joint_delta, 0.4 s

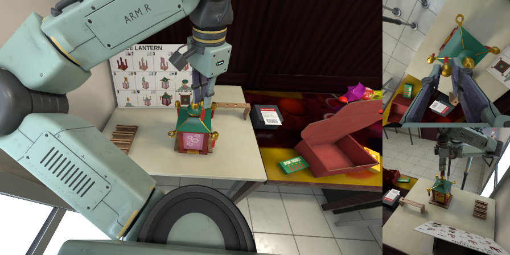R joints -67 113 52 118 -130 -108 -12, 540 -9 294, 1 0 -100, 81 58 1, 20. Torso joints 602. Base. Camera 232 5 546, 63 4 -78, 7 -100 0

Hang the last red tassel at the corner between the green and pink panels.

R339463489535506487553490 B500500500
